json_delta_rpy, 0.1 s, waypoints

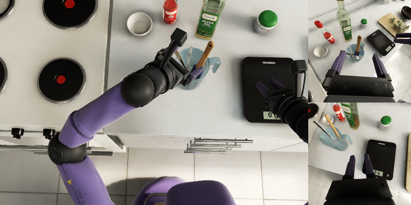R 429 -188 210, 72 24 -65, 31 -95 -1, 22. L 463 20 274, 60 -57 -56, -70 -72 -1, 68. Camera 187 84 915, 26 1 -97, 3 -100 0

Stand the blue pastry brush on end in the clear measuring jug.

{"done": true}
